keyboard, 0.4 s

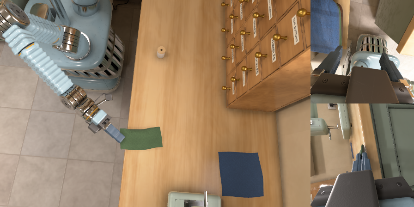R -73 851 116, 75 26 -61, -31 95 3, 3. L 39 777 971, 0 100 0, -8 0 -100, 94. Camera 870, 7 96 28, 100 -7 0

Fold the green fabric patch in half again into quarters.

R> d4 r16 k1 j9 x3
